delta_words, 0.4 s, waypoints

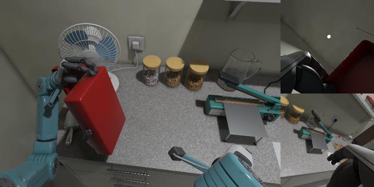R 185 450 129, 0 100 0, 79 0 61, 96, tips 15 -12 123, 21 106 124, 4 106 125. L -145 375 388, 98 -1 -21, -1 100 -10, 0, tips 14 -36 124, 18 -49 123, 2 -49 123. Camera 762, -1 77 64, 100 1 0

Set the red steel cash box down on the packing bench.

R near 1 tipaway 0 L right 56 down 11 near 8 tipaway 3 cw 2 tipleft 18t509463481i501511495m502509495
